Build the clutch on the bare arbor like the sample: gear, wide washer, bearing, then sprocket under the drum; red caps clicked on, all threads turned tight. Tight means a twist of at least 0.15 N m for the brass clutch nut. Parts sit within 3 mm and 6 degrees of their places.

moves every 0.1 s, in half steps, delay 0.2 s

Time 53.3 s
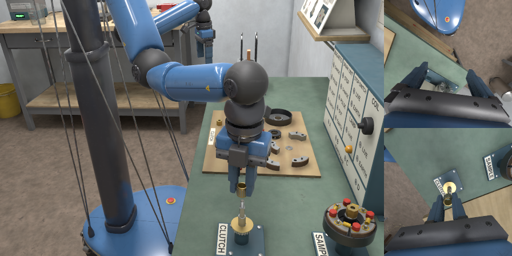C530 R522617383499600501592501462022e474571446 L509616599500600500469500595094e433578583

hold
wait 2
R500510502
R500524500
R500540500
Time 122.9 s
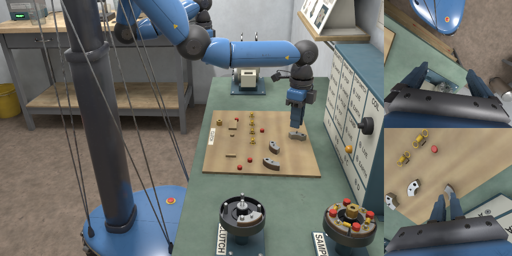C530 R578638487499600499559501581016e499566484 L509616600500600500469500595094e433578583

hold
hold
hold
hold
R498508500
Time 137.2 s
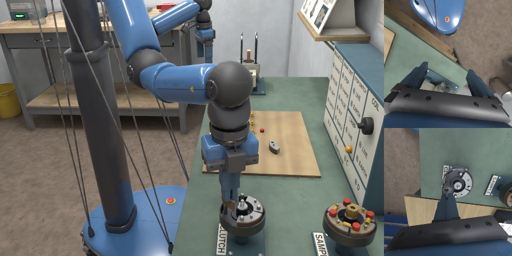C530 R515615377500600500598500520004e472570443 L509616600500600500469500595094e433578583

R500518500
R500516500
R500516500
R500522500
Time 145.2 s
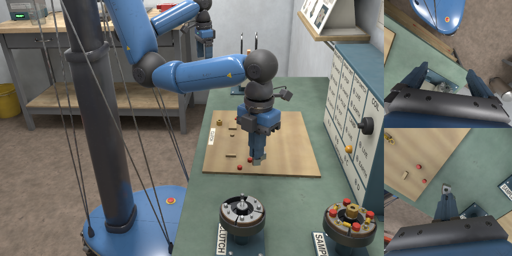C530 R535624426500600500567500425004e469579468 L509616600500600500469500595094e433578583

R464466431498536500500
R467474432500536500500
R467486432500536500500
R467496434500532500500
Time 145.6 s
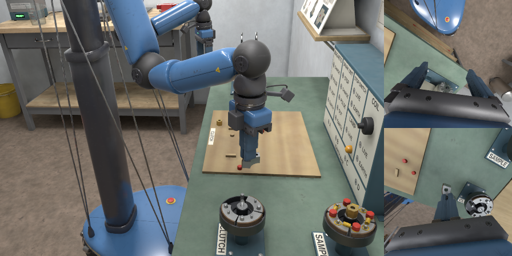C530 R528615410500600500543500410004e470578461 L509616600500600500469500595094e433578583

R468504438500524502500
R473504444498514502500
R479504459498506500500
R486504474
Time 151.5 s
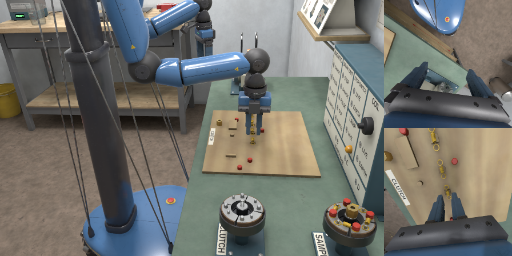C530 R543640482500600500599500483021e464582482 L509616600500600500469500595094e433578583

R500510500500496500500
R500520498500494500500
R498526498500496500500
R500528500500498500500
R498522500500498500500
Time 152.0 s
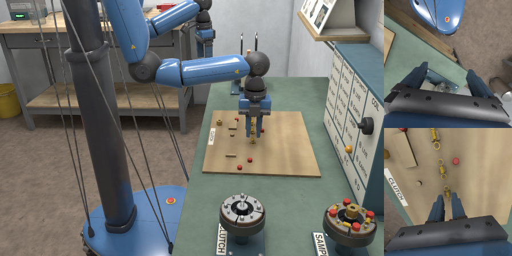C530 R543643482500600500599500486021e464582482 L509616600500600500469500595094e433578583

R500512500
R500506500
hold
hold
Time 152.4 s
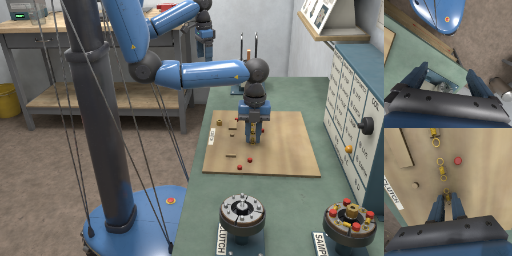C530 R543647482500600500599500487021e464582482 L509616600500600500469500595094e433578583

R500500500500500500487
hold
hold
hold
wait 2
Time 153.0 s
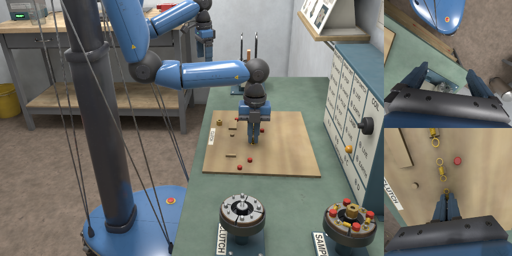C530 R543648482500600500599500487008e464581482 L509616600500600500469500595094e433578583

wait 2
R498484500
R498466498
R498448486500502500500
R497440466500504500500
R491458435500508500500
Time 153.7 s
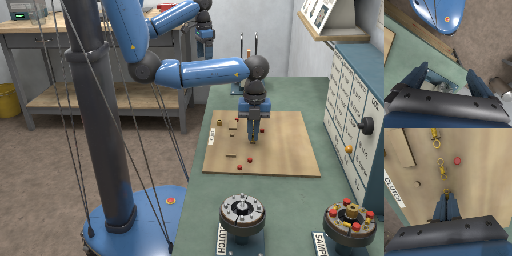C530 R543644482500600500599500487008e463582482 L509616600500600500469500595094e433578583

R485484407500514500500
R483496393500516500500
R484498391500514500500
R485498393500514500500
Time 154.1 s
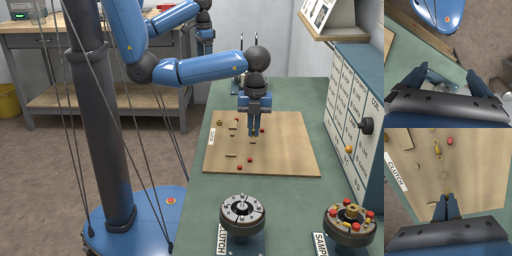C530 R541635468500600500598500480008e462582480 L509616600500600500469500595094e433578583

R485496393498514500500
R485490393498514500500
R485484393498516500500
R485474395498514500500
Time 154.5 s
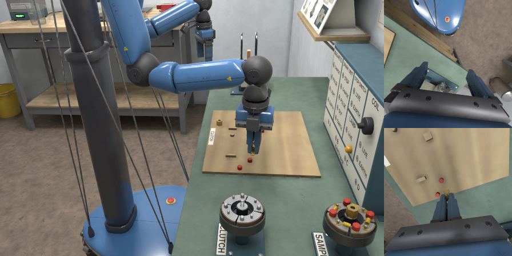C530 R538634444500600501595500470008e464581475 L509616600500600500469500595094e433578583

R486464399498514502500
R484454403498514502500
R485450405500512500500
R487452405500512500500
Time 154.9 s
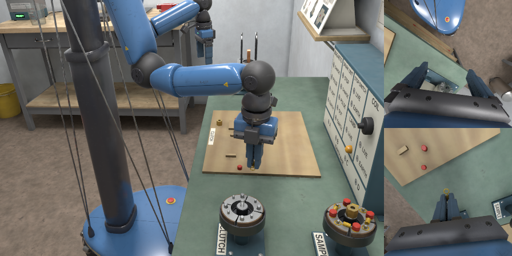C530 R534629421500600500591500459008e469579467 L509616600500600500469500595094e433578583

R486458403498514500500
R486474399498514500500
R484488401500512500500
R486498415500510500500
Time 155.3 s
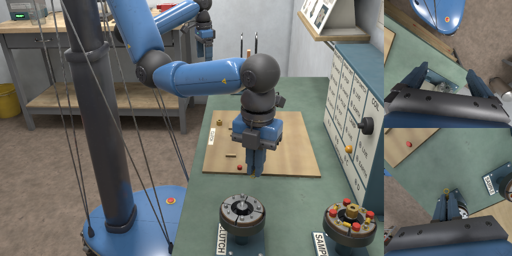C530 R531619400500600500587500450008e475574455 L509616600500600500469500595094e433578583

R489504431498506500500
R494504452
R495502470
R498502486
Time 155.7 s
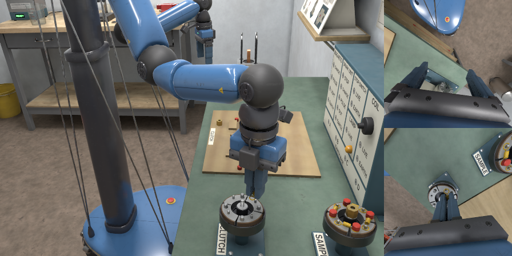C530 R528618381500600501583501444008e478567442 L509616599500600500469500595094e433578583

hold
hold
R500510502
R500520502
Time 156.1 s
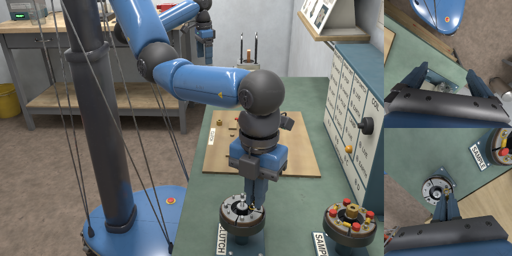C530 R527618376500600500583500444008e479566440 L509616600500600500469500595094e433578583

R500522500
R500518500
R500514500
R500514500
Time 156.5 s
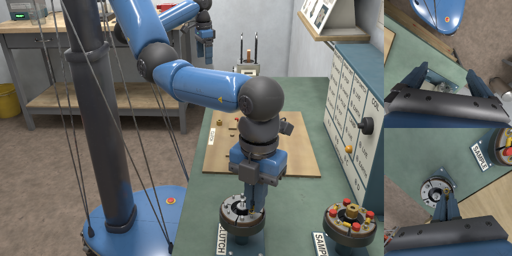C530 R527622377500600500583500444008e479566440 L509616600500600500469500595094e433578583

R500512500
R500508500
hold
R500502500
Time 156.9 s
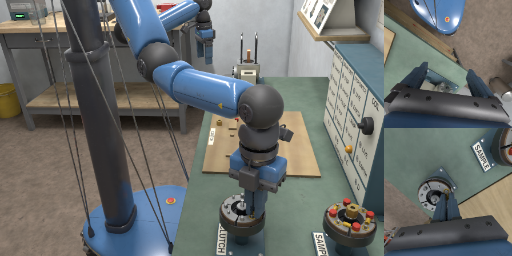C530 R528625376500600500583500444008e479566440 L509616600500600500469500595094e433578583

hold
hold
hold
R500500500500500500506
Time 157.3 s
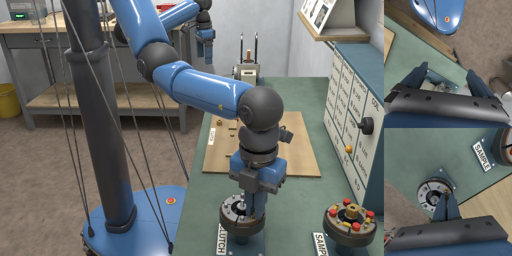C530 R528626377500600500583500444008e479566440 L509616600500600500469500595094e433578583

hold
hold
hold
hold
hold
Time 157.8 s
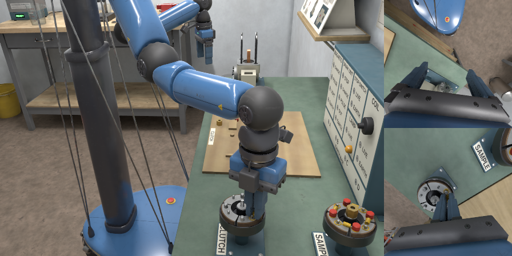C530 R528626377500600500583500444013e479566440 L509616600500600500469500595094e433578583

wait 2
R498484500
R499470506
R505462530500496500500
R509462557500494500508
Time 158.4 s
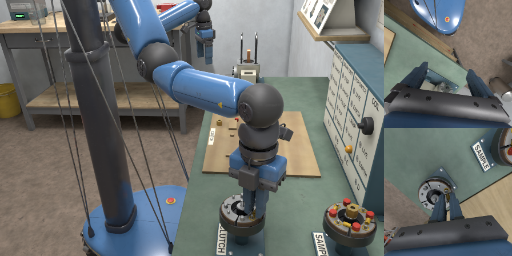C530 R527623377500600500583500444014e479566440 L509616600500600500469500595094e433578583

R512484585500490500500
R514508601502488500500
R515526605502488500500
R517536603500488502500
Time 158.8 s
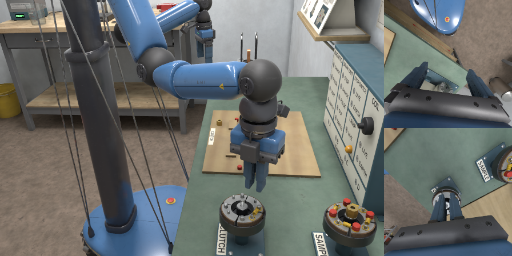C530 R530618391500600500586500449014e477571448 L509616600500600500469500595094e433578583

R514542601500488502500
R514542599502488500500
R514538601502488498500
R515532605500488500500
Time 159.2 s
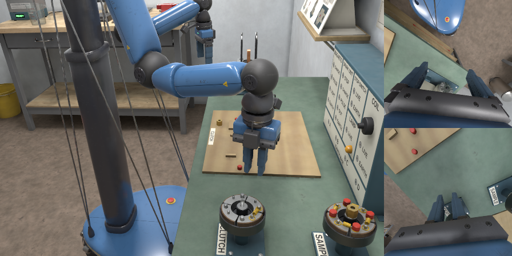C530 R533626414499600500590500457022e472577462 L509616600500600500469500595094e433578583

R515524605500488500500
R517516607502488500500
R515510607502488500500
R515506607502488500500
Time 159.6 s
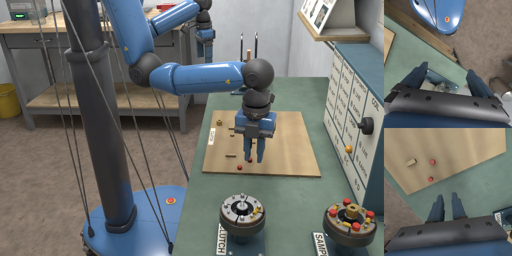C530 R536633437500600500594500466022e466580472 L509616600500600500469500595094e433578583

R517506607502486500500
R518504609500486500500
R516504609500488500500
R515504607502488500500
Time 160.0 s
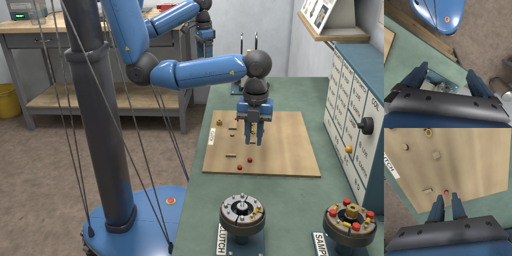C530 R540634461499600500597500475022e463582478 L509616600500600500469500595094e433578583

R517504607502488500500
R519504604502488500500
R515508591502488500500
R512514571502492500500
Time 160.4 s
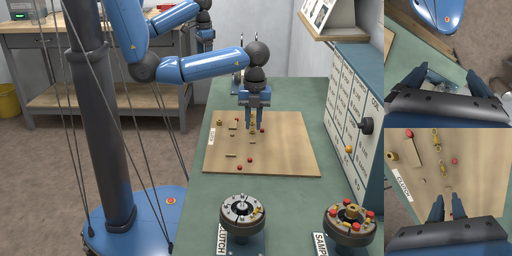C530 R543635485500600499599500485022e463582482 L509616600500600500469500595094e433578583

R507518543502496500500
R503520520
R501514504
R500504500
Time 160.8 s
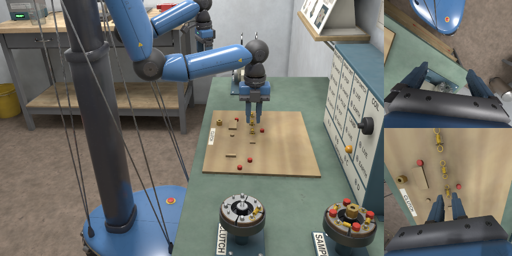C530 R545639499499600500599501490022e467581486 L509616600500600500469500595094e433578583

R500500500500498500500
hold
hold
R500508500500502500500
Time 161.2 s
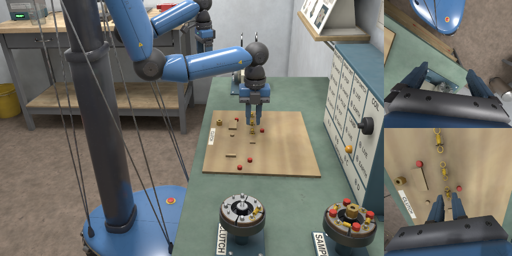C530 R546640499499600500600501490022e467581486 L509616600500600500469500595094e433578583

R498520498500504500500
R498526498500504498500
R500528500500504500500
R500522500500502500500
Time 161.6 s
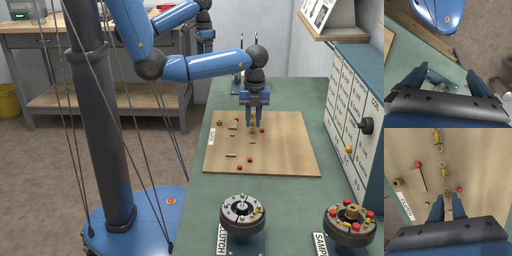C530 R545643499500600500599500489022e467581486 L509616600500600500469500595094e433578583

R500514500
hold
hold
R500498500500500500487
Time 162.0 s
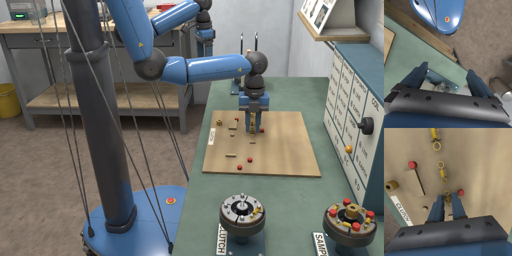C530 R545648499500600500599500487022e467581486 L509616600500600500469500595094e433578583

hold
R500500500
hold
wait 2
R500500500500500500497
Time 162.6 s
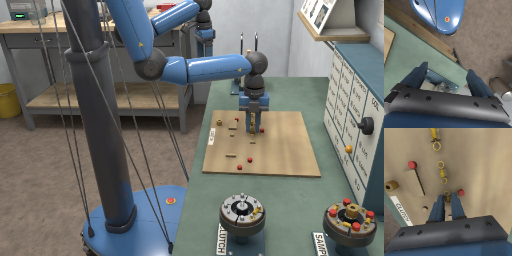C530 R545647499500600500599500487012e467581486 L509616600500600500469500595094e433578583

hold
hold
R500484500
R500468498
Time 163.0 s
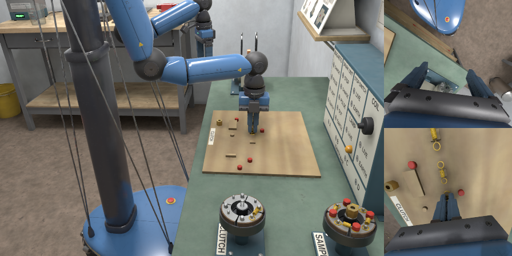C530 R545647499500600500599500487007e467581486 L509616600500600500469500595094e433578583

R496450488500502500500
R491440471500504500500
R484458438500508500500
R475484409500512500500
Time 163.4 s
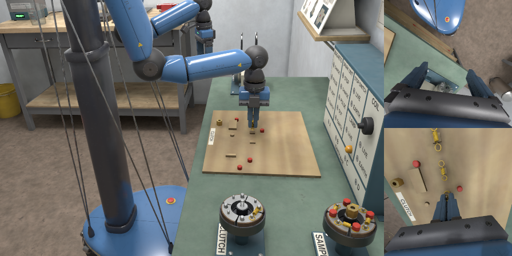C530 R545641498500600500599500487007e466581485 L509616600500600500469500595094e433578583

R471496397500512500500
R473498397500512500500
R473498397498514500500
R473498395498514500500
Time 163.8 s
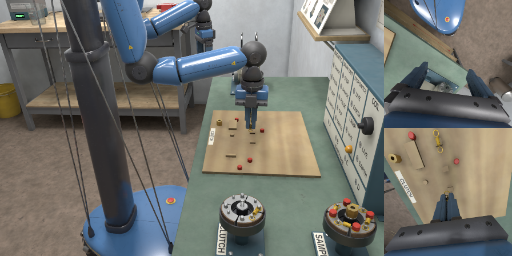C530 R540635480500600501598500479007e461582482 L509616600500600500469500595094e433578583

R473498395498514500500
R473496397498514500500
R473490397498514500500
R473482397500512502500
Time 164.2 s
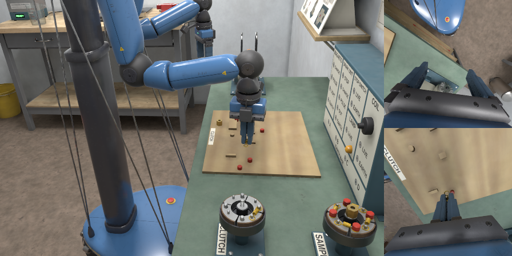C530 R534635457500600500595500469007e458582479 L509616600500600500469500595094e433578583

R473472399500512502500
R476462403498512500500
R476454405498512500500
R477452407498512500500
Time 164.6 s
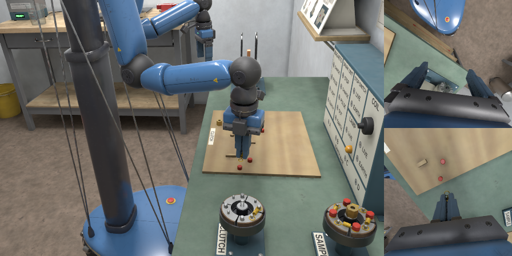C530 R528631435500600501592501460007e460582474 L509616600500600500469500595094e433578583

R477454407498512500500
R476460405498512500500
R474474405500514500500
R475490407500512502500
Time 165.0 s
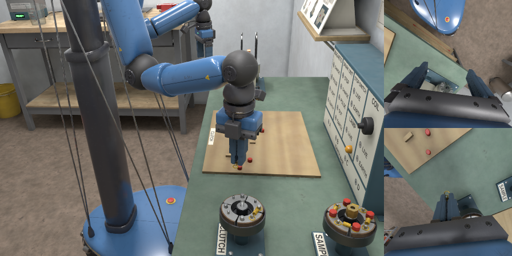C530 R523621414500600500588500452007e465580466 L509616600500600500469500595094e433578583

R479500418498508502500
R483504434498504500500
R488504453
R491502471
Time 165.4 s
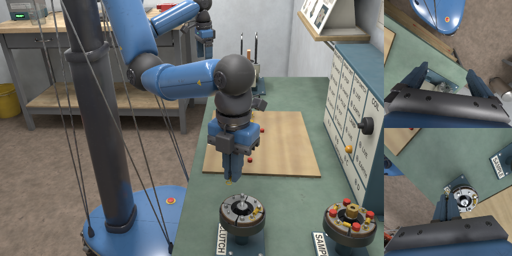C530 R518617394500600501583501444007e469576454 L509616600500600500469500595094e433578583

R496500487
hold
hold
hold
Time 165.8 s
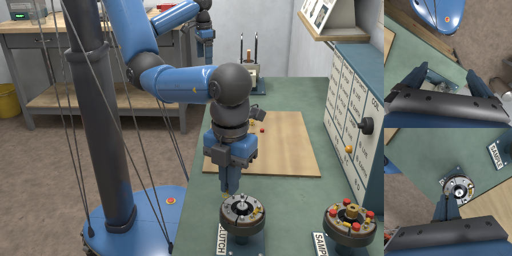C530 R516618386500600500583500444007e470574450 L509616600500600500469500595094e433578583

hold
R500510500
R500520502
R500522502
R500520500
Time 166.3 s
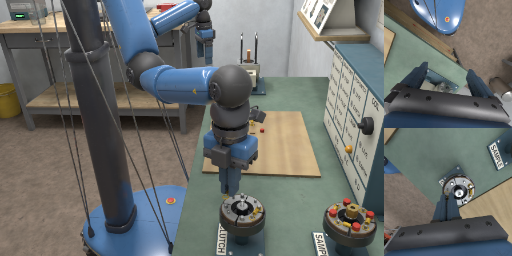C530 R516620387500600500583500444007e470574450 L509616600500600500469500595094e433578583

R500516500
R500512500
R500512500
R500510500
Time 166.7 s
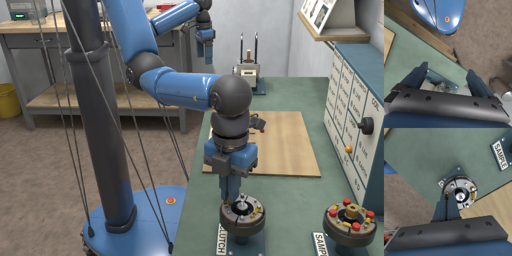C530 R516624387500600500583500444007e470574451 L509616600500600500469500595094e433578583

hold
hold
R500500500
hold
R500500500500500500506
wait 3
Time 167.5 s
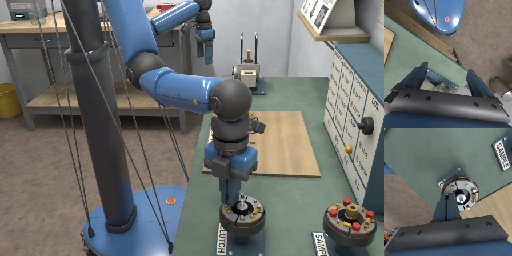C530 R516626387500600500583500444007e469574451 L509616600500600500469500595094e433578583

hold
hold
R500484500
R501470504
R506462525500498500500
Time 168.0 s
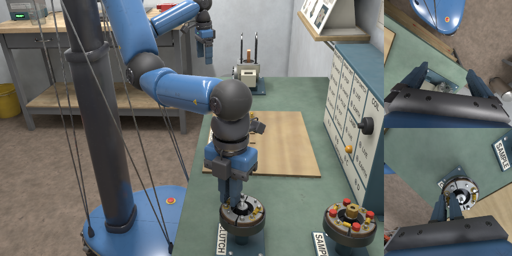C530 R516626387500600500583500444013e469574451 L509616600500600500469500595094e433578583

R513462555500494500500
R519482580500492500500
R524506595500490500508
R525524601500488500500
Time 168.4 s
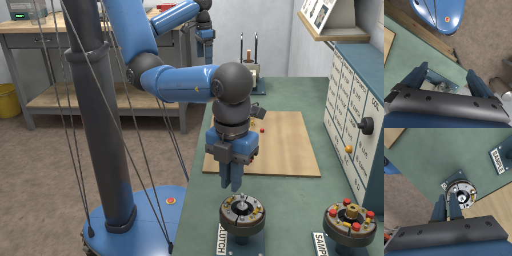C530 R518618392500600500584500446013e469576454 L509616599500600500469500595094e433578583

R524534599502488500500
R524540595502490500500
R523542593500490500500
R524538595500488500500
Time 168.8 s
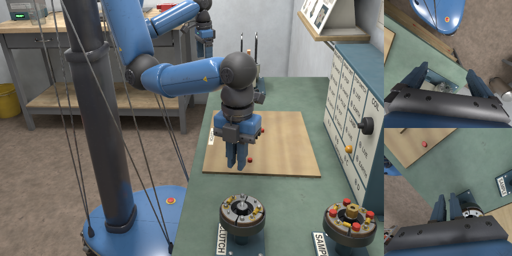C530 R523622414500600500588500453021e465580466 L509616600500600500469500595094e433578583

R524532599502488500500
R525526601502490500500
R527518601502490500500
R527512601502488500500
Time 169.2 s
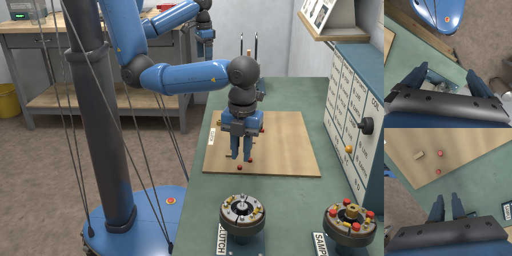C530 R528631436499600500592500461021e459582475 L509616600500600500469500595094e433578583

R525506603500488498500
R525504603500488498500
R527502603502488500500
R529502603502488500500
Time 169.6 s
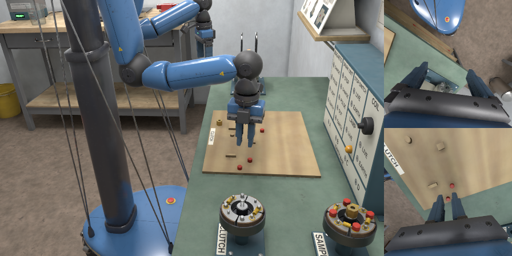C530 R534634459500600499595500469021e457582480 L509616600500600500469500595094e433578583

R527504603502488500500
R527504603502488500500
R529502603502488500500
R527502603502490500500
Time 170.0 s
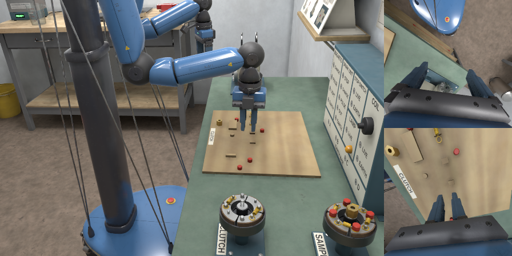C530 R539635482500600499598500478021e460582482 L509616600500600500469500595094e433578583

R527502601502490500500
R522508588502490500500
R519514568502492500500
R512518539
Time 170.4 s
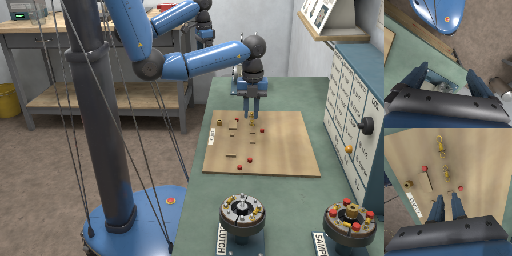C530 R545636504500600500599500486021e467581487 L509616600500600500469500595094e433578583

R505518515500498500500
R501512504
R500504500
hold
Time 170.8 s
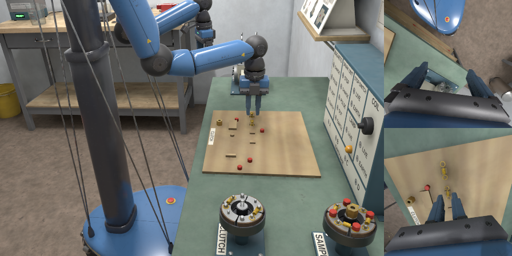C530 R548640514499600500600501490021e472579490 L509616600500600500469500595094e433578583

hold
hold
R500508500500502500500
R500520500500506500500
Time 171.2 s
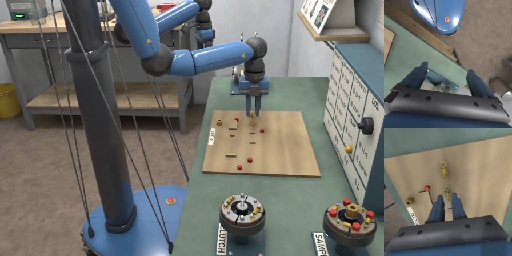C530 R548640514500600500600500490021e472579490 L509616600500600500469500595094e433578583

R498526498
R500528500
R500522500500502500500
R500512500
